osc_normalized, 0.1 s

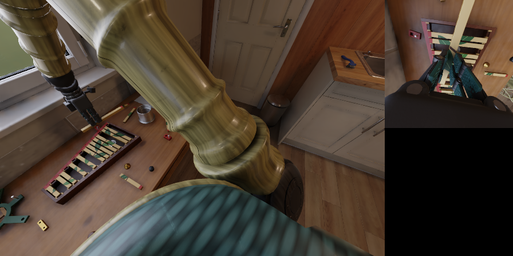R 774 -56 912, -1 0 -100, -99 -12 1, 16. Base. Head -46 49. Camera 104 -56 1394, 46 -47 -76, -72 -70 0

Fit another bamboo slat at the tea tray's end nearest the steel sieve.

[0.001, 0.005, -0.002, 0.000, 0.000, 0.000, 0.83, 0.000, 0.000, -0.006, 0.000, 0.000]
